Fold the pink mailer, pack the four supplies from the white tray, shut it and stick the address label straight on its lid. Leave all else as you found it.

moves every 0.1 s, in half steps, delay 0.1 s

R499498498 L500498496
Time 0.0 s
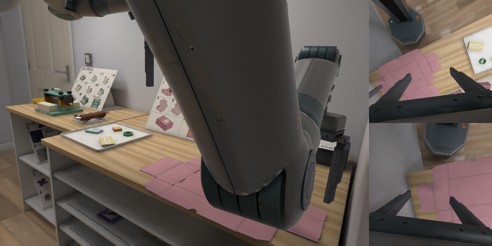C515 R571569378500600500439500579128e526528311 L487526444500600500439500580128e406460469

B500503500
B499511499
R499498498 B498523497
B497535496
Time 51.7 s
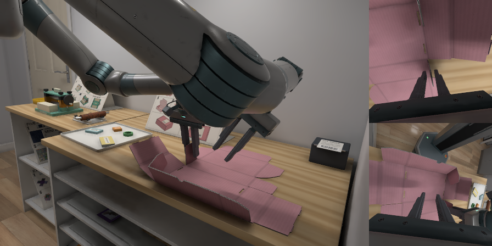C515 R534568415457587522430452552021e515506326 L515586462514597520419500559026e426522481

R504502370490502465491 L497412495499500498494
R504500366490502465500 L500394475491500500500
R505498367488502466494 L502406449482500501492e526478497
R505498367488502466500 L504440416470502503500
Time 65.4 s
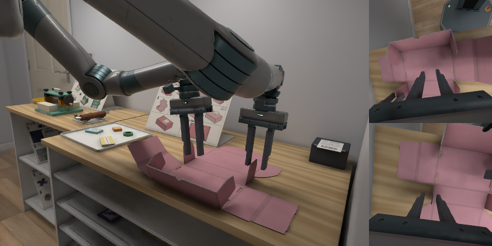C515 R562583426496600494419500558038e518503359 L513570433512597481420521556036e427525474

L465472524500502500503
R496508502
R498500496502500499462
R498498496
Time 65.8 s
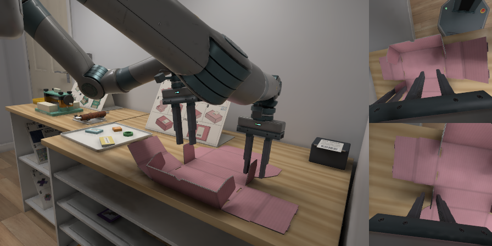C515 R562587426496600494419500558017e517504360 L509567436512597481420521557039e424526477

hold
hold
R496498502502500499500 L498498508501500502500
R493494499511500491500 L498496538504500511500
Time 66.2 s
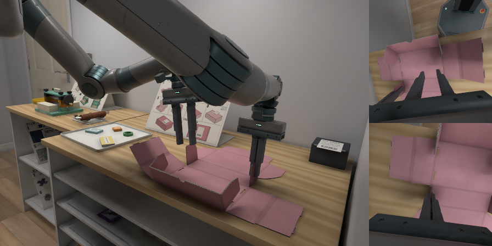C515 R562587426496600495419500558002e517505359 L509567436512597481420521557039e424526477

R491490496523500483500e496516422 L497492573508500523500
R489488492533500477500 L498490599512502530500e552438540
R490488490537500475500 L497488602513502532500e556426551
R488488491537500475500 L497490577510500522500e542440543
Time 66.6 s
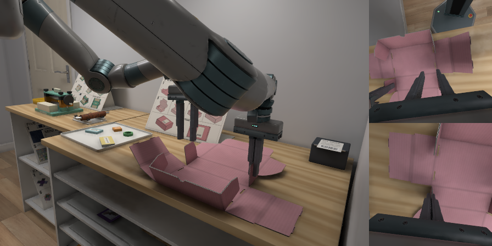C515 R560585425509599512419501559002e516508344 L509566451495599487419504559039e431518483

R488490491537500475500 L496494543505500513500
R488490491538498474500 L495496516
R489492488538498474500
R489492488538500474500
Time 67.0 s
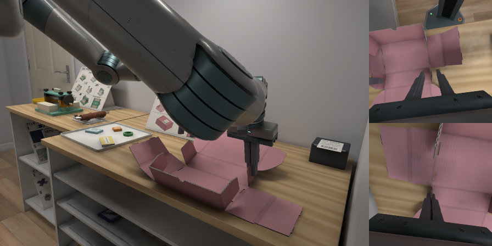C515 R559584423521593529419500558002e511511326 L509566455491599489419500558039e434513486

R489494488538500474500
R489494488537500473500
R489496488537500475500
R491498491526500481500
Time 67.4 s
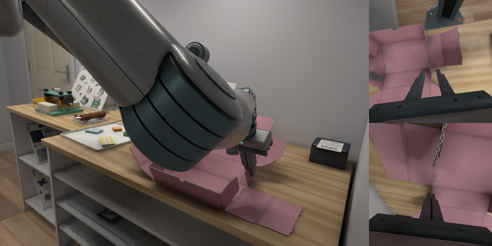C515 R558583421534581547419500559002e502515312 L509566454492599489419500558039e434513486

R493498495
hold
hold
hold
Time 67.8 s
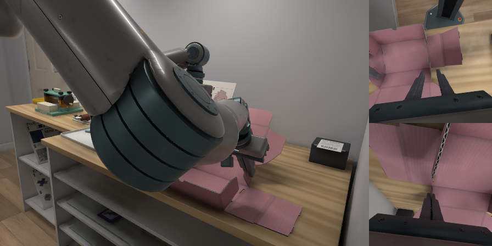C515 R557582420537577552419500559002e499516308 L509566454492599489419500558039e434513486

hold
hold
L496524497
L496548493
L494568489498500501500
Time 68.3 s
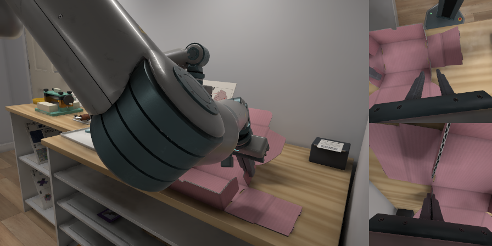C515 R557582420537577552419500559002e499516308 L509569454491599489419500558039e433514485

L494570489
L493572488
L492568490
L493548492
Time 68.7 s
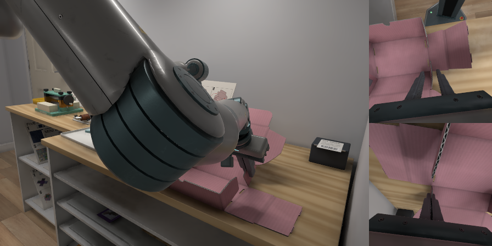C515 R557582420537577552419500559002e499516308 L508581452491599488419500559039e432518482

L495526496500500500500
hold
L498500501500500500461
hold
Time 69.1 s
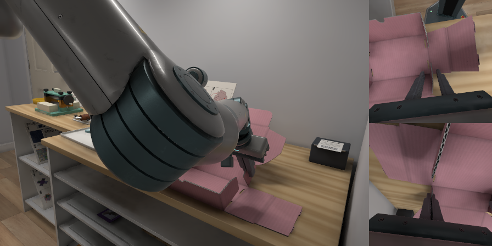C515 R557582420537577552419500559002e499516308 L508584451491599488419499559031e431518480

hold
hold
R500500500502500499524
hold
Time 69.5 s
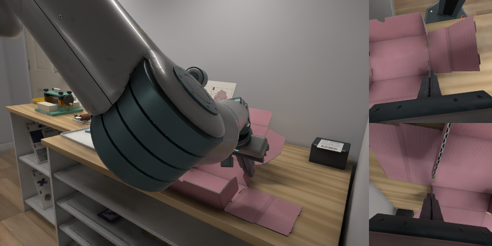C515 R557583420537577552419500558007e499516308 L508584451491599488419500559002e431518480

hold
hold
R496492497499498498500
R488468482492486498500
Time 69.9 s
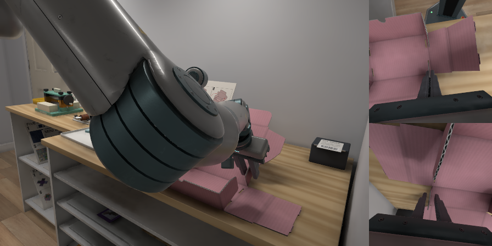C515 R557583420537577553418500558026e499516308 L508584452490599487419500558002e431518481

R478442464485472497500
R472426454480462497500
R468428454477458496500 L497498499504500498500
R470446462477456496500 L495500496513500491500
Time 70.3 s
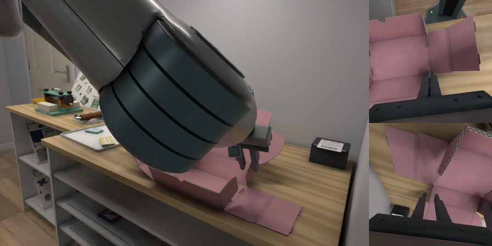C515 R554573414530581551410506543026e505505301 L508584452490599487419500558002e431518481

R472464470477456496500 L495500491526500481500
R478478476478456498500 L491502489534500474500
R479486478478456498500 L491502487537500473500
R479490479478456498500 L489504488539500472500
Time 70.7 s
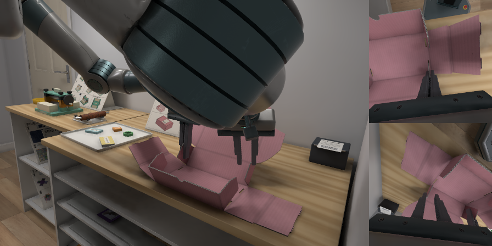C515 R550569409519586546402512518026e510496298 L507585450502600503419500558002e427522480

R479492479477456496500 L490506490539500472500e479520491
R480492481477456496500 L490508490539500472500
R480492481477456496500 L492506490539500472500
R480494481477456496500 L492508490540502473500
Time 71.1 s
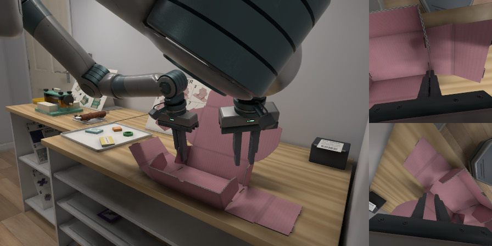C515 R547568406510592539401515491026e514491300 L506586448518595525418500558002e423526478

R482494480477458496500 L492508490540502473500
R482496480477458496500 L491508491540500473500
R484498479477458496500 L491508491536500474500
R485500481477458496500 L493506495526500481500
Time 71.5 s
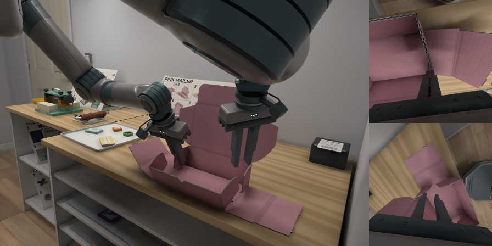C515 R544567403504596528407514465026e517489303 L505588447532583545419500558002e420529474

R488500482477456496500 L496506497
R486502483477456496500
R486502483477456496500
R488504482477458496500
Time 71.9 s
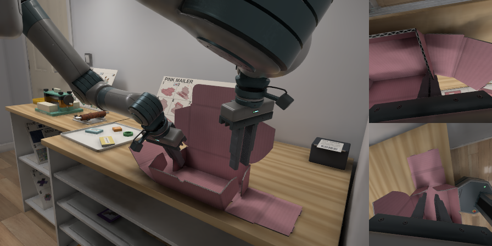C515 R542568399500599515421509439026e520488308 L505588446536579550419500558002e420530472

R489502481477458496500
R489502481477458496500
R490502482479460495500
R493502488485470497500
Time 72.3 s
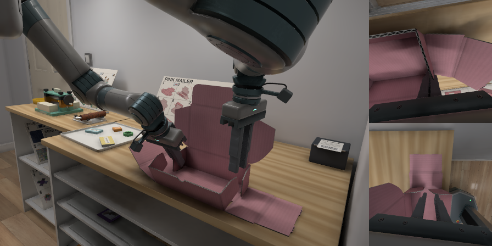C515 R541569396499600504436502423026e522487312 L505588446536579550419500558002e420530472

hold
hold
hold
hold
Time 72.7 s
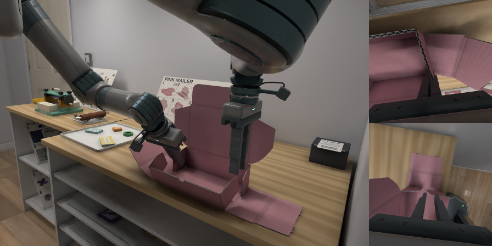C515 R541569396500600500442500419026e522487314 L505588446536579550419500558002e420530472

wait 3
R496496500
hold
R496496500
hold
hold
R497508499
R497518499
R496526500
R496526502
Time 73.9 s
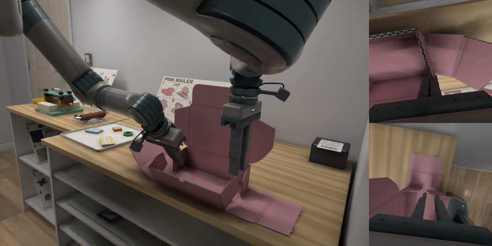C515 R541571395500600500442500419026e522488314 L505588446536579550419500558002e420530472

R503522510
R512516518
R515518524
R516520525
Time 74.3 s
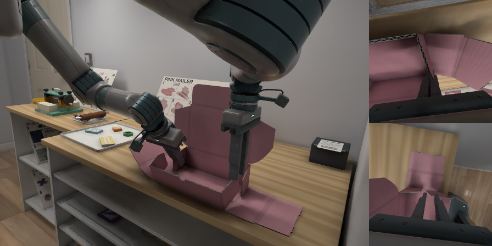C515 R542574397500600500442500419026e522489317 L505588446536579550419500558002e420530472

R514522525
R512524521
R507522517
R502518508 L498500501500500500524
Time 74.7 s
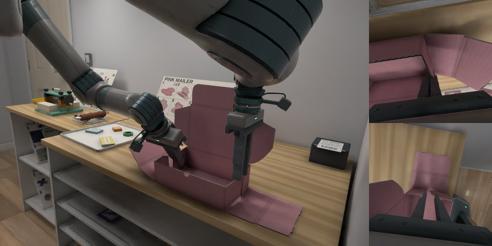C515 R545577402500600500442500419026e523491322 L505588446536579550419500558002e420530472

hold
R499510503 L498498501
hold
L497492499
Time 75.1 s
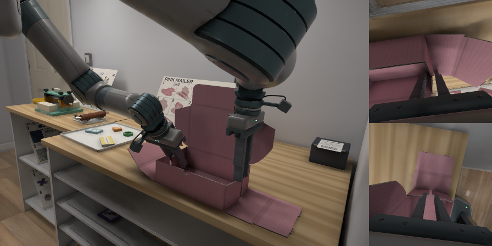C515 R545577402500600500442500419026e523492323 L505589446536579550419500558026e420530472

L484464484e506496503
Re502500504 L467432470499500498494e506496506
L450412468494502497500e494498522
L438410482485502497492
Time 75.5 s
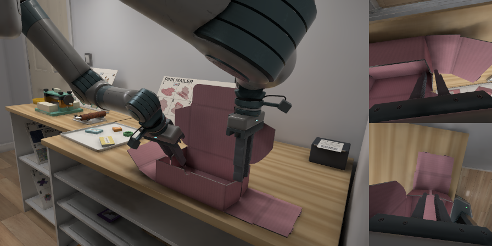C515 R545577402500600500442500419026e523491323 L502582443536579549419501558020e420530473

L429422507473504497500
L423434526465506494495
L420444542459506493500
L419450547459506493495e395502604
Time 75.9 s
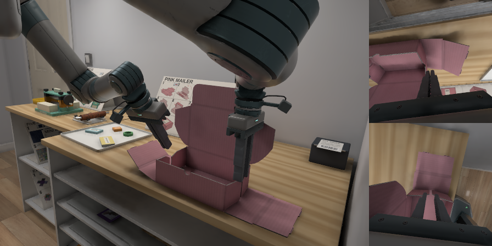C515 R545577402500600500442500419025e523491323 L490569444540585536421512560004e409532486

L419462552459506493500e382496606
L415478554458508494500e365488607
L415498558457508492500e345484604
L421516555457508492500e336474597
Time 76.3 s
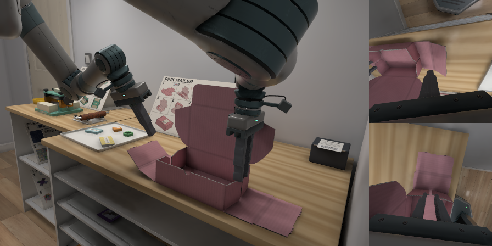C515 R545577402500600500442500419025e523491323 L477564452544589513424530558000e388531503

L448550538464506492500e360480566
L480576518471504493500e400490530
L499570503482502496500
L504542500
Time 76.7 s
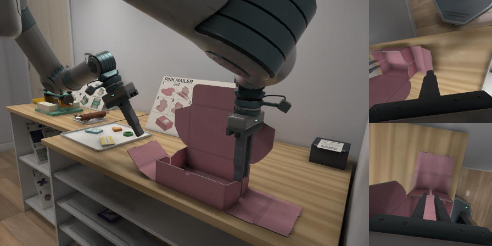C515 R545577402500600500441500419025e523491323 L469574458548587492428544553000e369529511

hold
hold
hold
hold
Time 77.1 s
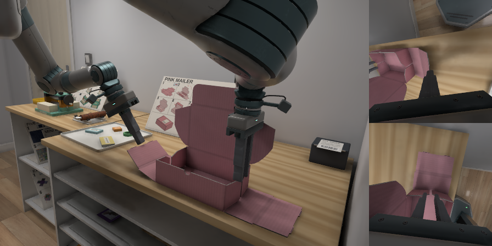C515 R545577402500600500442500419025e523491323 L469576458548587491428545552000e368529511

hold
hold
hold
L502500499
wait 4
L497526504
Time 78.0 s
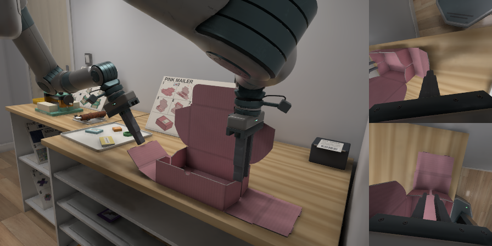C515 R545577402500600500442500419025e523491323 L470576458548587491428545552000e368529511

L498548505500502500500
L507546501502500499500
R498510501500500500500 L522520490
L533490477503498496500
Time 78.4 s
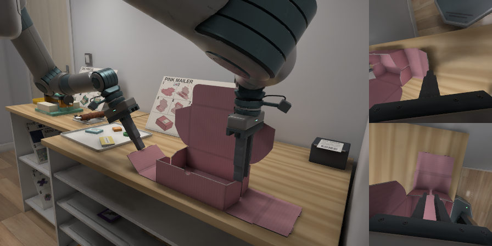C515 R546577403500600500442500419025e523491323 L470582458548587491428545553000e367530509

L538472470
L538460465
L536454466502500499500e556504485
L535452465502500499500e558502484
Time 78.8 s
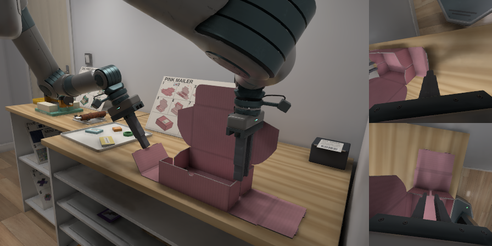C515 R546577403500600500442500419025e523491323 L477575453549587493428545553000e374532506

L535452465502500499517e558502482
L539456463501498497500e562506475
L546462459504498498532e569506469
L553472455505498502500
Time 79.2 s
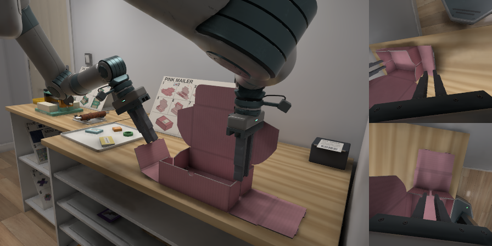C515 R546577403500600500442501419025e523491323 L482569449550587495428545553032e384532502

L559480454508500507516
L559494454510500515500
L556504456513500520516
L548514462515500524500
